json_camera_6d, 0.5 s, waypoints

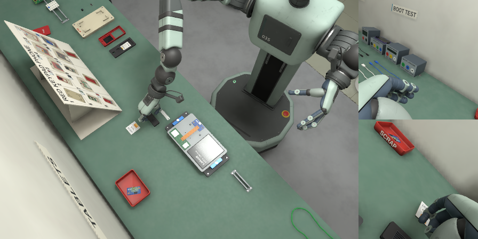R -106 -9 1136, 7 46 88, -80 55 -22, 20, tips 13 17 91, 14 62 91, 5 37 63, -8 34 55. L 324 -29 823, -86 26 44, -14 -95 29, 81, tips 13 10 103, 18 -89 104, 3 -89 105, -11 -90 102. Base. Camera 1911, -2 -39 -92
{"right": {"position": [-0.106, -0.009, 1.136], "rotation": [0.591, 0.695, -0.410, -0.804, 0.551, -0.224], "gripper": 0.020, "thumb": [0.013, 0.017, 0.091], "index": [0.014, 0.062, 0.091], "middle": [0.005, 0.037, 0.063], "ring": [-0.008, 0.034, 0.055]}, "left": {"position": [0.324, -0.029, 0.823], "rotation": [-0.488, -0.188, -0.852, -0.138, -0.948, 0.288], "gripper": 0.081, "thumb": [0.013, 0.010, 0.103], "index": [0.018, -0.089, 0.104], "middle": [0.003, -0.089, 0.105], "ring": [-0.011, -0.090, 0.102]}, "base": [0.000, 0.000, 0.000]}

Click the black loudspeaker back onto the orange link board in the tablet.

{"right": {"position": [-0.106, -0.004, 1.150], "rotation": [0.588, 0.698, -0.408, -0.806, 0.549, -0.222], "gripper": 0.020, "thumb": [0.013, 0.017, 0.091], "index": [0.013, 0.062, 0.091], "middle": [0.005, 0.037, 0.061], "ring": [-0.008, 0.034, 0.055]}, "left": {"position": [0.324, -0.030, 0.823], "rotation": [-0.488, -0.189, -0.852, -0.137, -0.947, 0.289], "gripper": 0.081, "thumb": [0.013, 0.010, 0.103], "index": [0.018, -0.089, 0.104], "middle": [0.003, -0.089, 0.105], "ring": [-0.011, -0.090, 0.102]}, "base": [0.000, 0.000, 0.000]}
